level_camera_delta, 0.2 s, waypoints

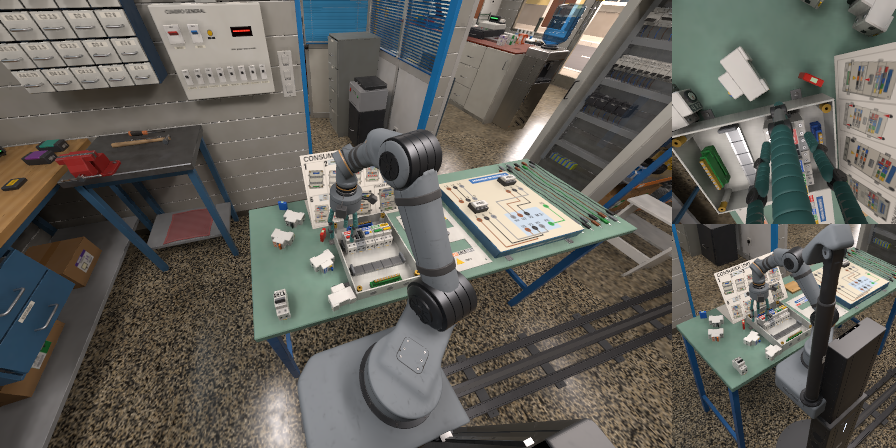R 26 639 547, -2 100 -1, -72 -1 69, 68. Base. Camera 734, 0 73 68, 100 0 0

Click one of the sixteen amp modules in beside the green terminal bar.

R484482507507500498500
